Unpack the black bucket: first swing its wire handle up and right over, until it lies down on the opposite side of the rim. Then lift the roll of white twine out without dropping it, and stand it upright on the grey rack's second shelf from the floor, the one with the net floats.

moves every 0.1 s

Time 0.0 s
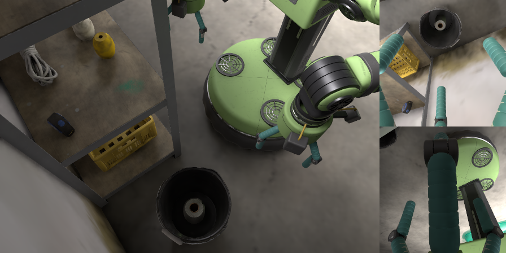C564 R499656402500600500442500581102e472613465 L551646311500600500558500419102e617590335

hold
L506501500499501502500
L515503500498503504500
L527509500497506508500
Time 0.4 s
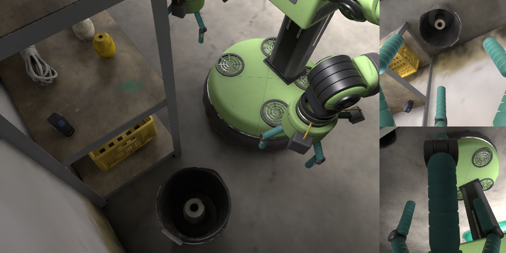C564 R499656402500600500442500581102e472613465 L554647311497600498557500418102e620591335

L538515500495509512500
L541522500493511514500
L536528500492512514500
L527534499492512513500e536609505
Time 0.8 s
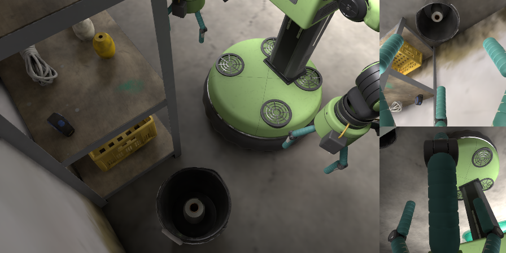C564 R499656402500600500442500581102e472613465 L567654311480598492545502411102e641614334

L519541497491513512500e521610513
L514548494490513512500e513600523
L506552490489514511500
L495554487489516510500
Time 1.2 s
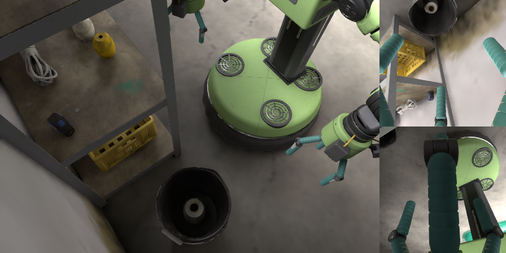C564 R499656402500600500442500581102e472613465 L571670309464592486530497405102e647649341

L481552482488517508500
L469547478488518506500e492523507
L458538474488518504500e483506491
L450526472488518502500e474495480
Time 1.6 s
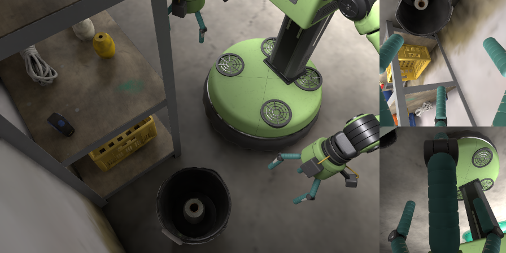C564 R499656402500600500442500581102e472613465 L560686301454587483509485401102e645659344

L449514472489516500500e466490474
L450504472491514500500e456499477
L449495473492513499500e446507480
L446489474492514498500e437508482
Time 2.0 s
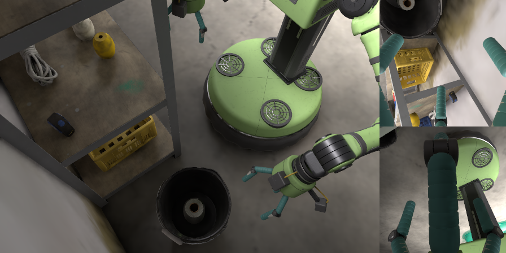C564 R499656402500600500442500581102e472613465 L542688292451585482491475404102e631659336

L443483476492514496500
L442479478493514496500
L441476481493514495500
L440476484493514495500
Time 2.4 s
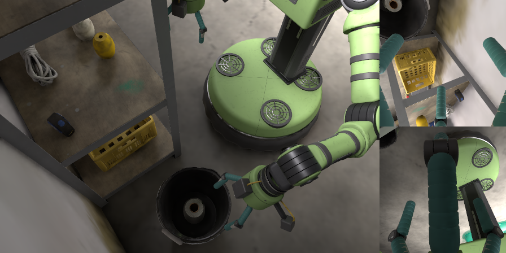C564 R499656402500600500442500581102e472613465 L522682285453587484473468409102e606658331

L438477489494513495500
L437479493494513494500
L438483498494512494500
L439488502494512494500
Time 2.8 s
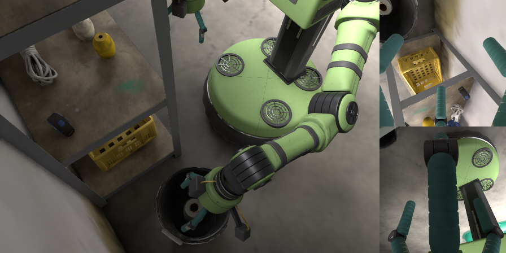C564 R499656402500600500442500581102e472613465 L500675283456589485456465418102e581648331

L447493505495510495500
L458497505497508497500
L475499503498504498500
L489499501
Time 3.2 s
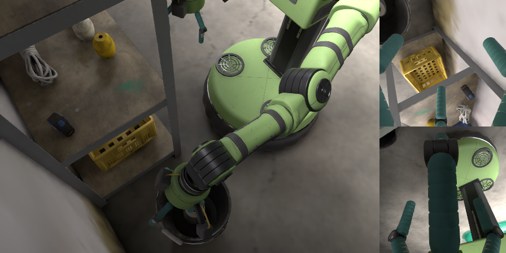C564 R499656402500600500442500581102e472613465 L486674285459590486447464423102e562635338

hold
hold
hold
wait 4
L500501499
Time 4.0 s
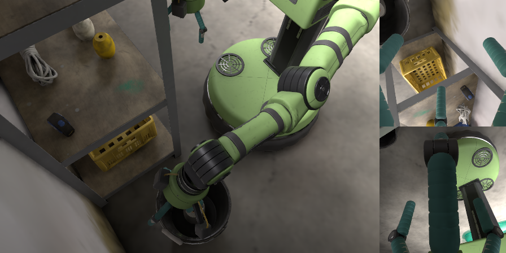C564 R499656402500600500442500581102e472613465 L486674285459590486447464423102e561634339

R500502500 L500503499
R500505500e500506500 L500505500e500506500
R500510500e500510500 L500509500e501511499
R500514500e500514500 L500514500e501515499
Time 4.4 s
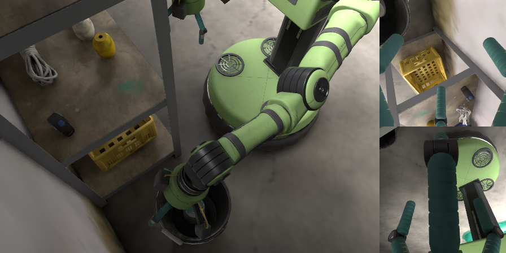C564 R499658402500600500442500581102e472615465 L486676285459590486447464423102e561636339

R500517500e500517500 L500517500e500518500
R500521500e500521500 L500521500e500521500
R500525500e500526500 L500525500e500526500
R500529500e500529500 L500529500e500529500
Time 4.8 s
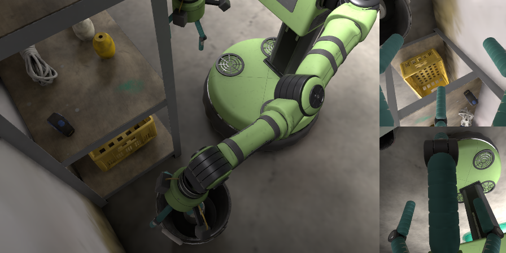C564 R499665402500600500442500581102e472621465 L486683285459590486447464423102e561643339

R500532500e499531500 L500532500e501531500
R500532500e499530500 L500532500e501530500
R500530500e499528500 L500530500e500529500
R500528500e500526500 L500528500e500527500
